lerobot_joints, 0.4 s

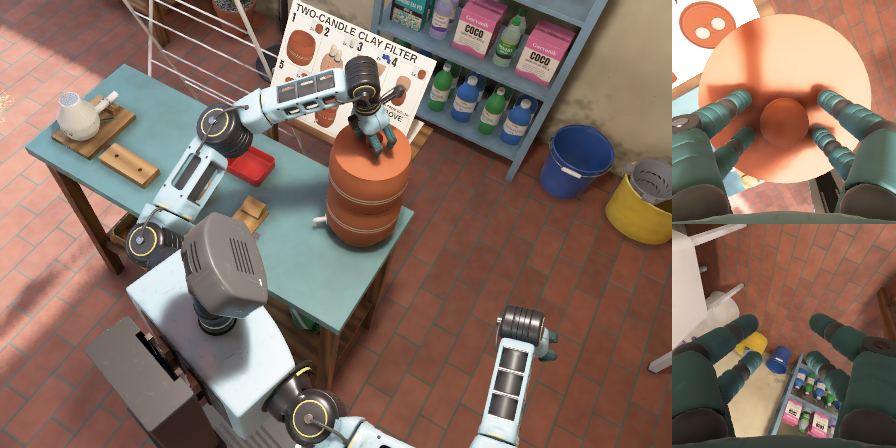R joints 110 77 -98 104 -102 84 83, 521 -428 1051, 39 -17 -91, -47 81 -35, 40, tips 18 -28 131, 19 28 131, -19 28 131, -19 -28 131. L joints 114 19 -85 58 -85 100 -63, 597 119 1192, 26 -5 -96, -22 -98 -1, 52, tips 19 35 131, 19 -34 131, -19 -34 131, -19 34 131. Torso joints 679. Base. Camera -116 -393 2194, 41 34 -85, 71 -70 6
{"right_j1.pos": 110.5, "right_j2.pos": 77.4, "right_j3.pos": -98.3, "right_j4.pos": 103.6, "right_j5.pos": -102.0, "right_j6.pos": 84.0, "right_j7.pos": 82.8, "right_grip.pos": 36, "right_thumb_x.pos": 18.4, "right_thumb_y.pos": -28.1, "right_thumb_z.pos": 130.9, "right_index_x.pos": 18.6, "right_index_y.pos": 28.4, "right_index_z.pos": 131.1, "right_middle_x.pos": -18.6, "right_middle_y.pos": 27.7, "right_middle_z.pos": 130.6, "right_ring_x.pos": -18.6, "right_ring_y.pos": -28.4, "right_ring_z.pos": 130.9, "left_j1.pos": 114.4, "left_j2.pos": 18.9, "left_j3.pos": -84.6, "left_j4.pos": 57.6, "left_j5.pos": -84.8, "left_j6.pos": 99.7, "left_j7.pos": -62.6, "left_grip.pos": 47, "left_thumb_x.pos": 18.9, "left_thumb_y.pos": 34.6, "left_thumb_z.pos": 130.6, "left_index_x.pos": 18.6, "left_index_y.pos": -34.1, "left_index_z.pos": 130.9, "left_middle_x.pos": -18.6, "left_middle_y.pos": -34.4, "left_middle_z.pos": 130.6, "left_ring_x.pos": -18.6, "left_ring_y.pos": 34.1, "left_ring_z.pos": 130.9, "t1.pos": 679.3, "forward.pos": 0.0, "left.pos": 0.0, "turn_left.pos": 0.0}

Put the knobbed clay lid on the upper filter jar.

{"right_j1.pos": 110.5, "right_j2.pos": 77.5, "right_j3.pos": -98.3, "right_j4.pos": 103.8, "right_j5.pos": -102.1, "right_j6.pos": 83.9, "right_j7.pos": 82.8, "right_grip.pos": 36, "right_thumb_x.pos": 18.3, "right_thumb_y.pos": -28.1, "right_thumb_z.pos": 130.9, "right_index_x.pos": 18.6, "right_index_y.pos": 28.4, "right_index_z.pos": 131.4, "right_middle_x.pos": -18.6, "right_middle_y.pos": 27.6, "right_middle_z.pos": 130.6, "right_ring_x.pos": -18.6, "right_ring_y.pos": -28.3, "right_ring_z.pos": 130.9, "left_j1.pos": 117.4, "left_j2.pos": 16.6, "left_j3.pos": -83.7, "left_j4.pos": 52.6, "left_j5.pos": -84.0, "left_j6.pos": 102.9, "left_j7.pos": -64.8, "left_grip.pos": 45, "left_thumb_x.pos": 18.9, "left_thumb_y.pos": 32.6, "left_thumb_z.pos": 130.5, "left_index_x.pos": 18.6, "left_index_y.pos": -33.5, "left_index_z.pos": 131.3, "left_middle_x.pos": -18.6, "left_middle_y.pos": -33.3, "left_middle_z.pos": 131.6, "left_ring_x.pos": -18.6, "left_ring_y.pos": 33.2, "left_ring_z.pos": 131.0, "t1.pos": 679.3, "forward.pos": -0.1, "left.pos": 0.1, "turn_left.pos": 0.0}
